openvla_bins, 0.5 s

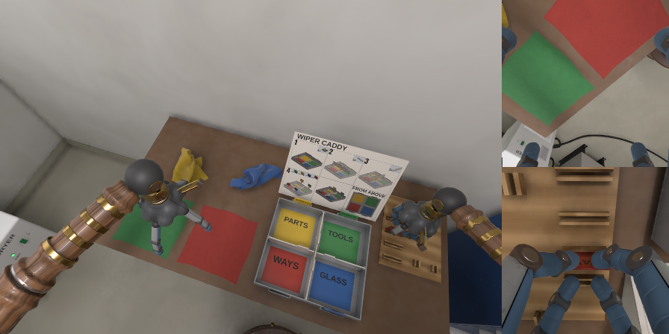R 582 235 1028, 0 48 88, -45 -78 43, 28, tips 0 -24 179, 24 0 179, 0 24 179, -24 0 179. L -238 157 838, -1 48 88, 95 27 -14, 195, tips 0 110 179, 110 0 179, 0 -110 179, -110 0 179. Base. Camera 1090, 0 -48 -88

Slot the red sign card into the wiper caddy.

128 136 141 130 128 130 37 128 128 128 128 128 128 128 128 128 128 128 128 128 128 128 128 128 128 255 128 128 128 128 128 128 128 128 128 128 128 128 128 128 128
